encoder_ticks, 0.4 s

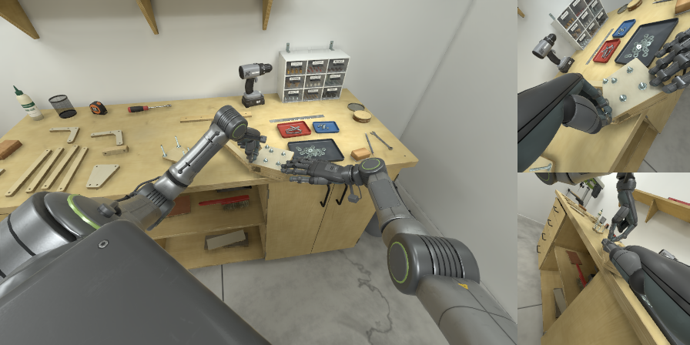R joints 64 -14 22 62 -67 -87, 681 243 910, -3 38 -92, -10 92 38, 28, tips 66 123 89, 30 164 123, 5 173 130, -20 166 123, -47 145 104. L joints 21 39 109 25 -93 30, 639 465 979, -1 1 -100, -96 -29 0, 0, tips 19 -47 147, 28 -65 149, 7 -64 148, -11 -50 68, -26 -49 61. Torso joints 812. Camera 121 52 1545, 58 42 -70, 59 -81 0
2773,1887,2304,2758,1288,1059,28,66,123,89,30,164,123,5,173,130,-20,166,123,-47,145,104,2287,2492,3287,2329,988,2388,0,19,-47,147,28,-65,149,7,-64,148,-11,-50,68,-26,-49,61,812

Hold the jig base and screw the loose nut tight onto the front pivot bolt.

2782,1886,2288,2750,1292,1062,13,66,123,89,30,165,122,6,163,139,-19,166,123,-47,145,104,2286,2593,3164,2716,1152,1925,0,19,-60,143,27,-59,147,7,-60,146,-13,-52,67,-25,-49,61,812
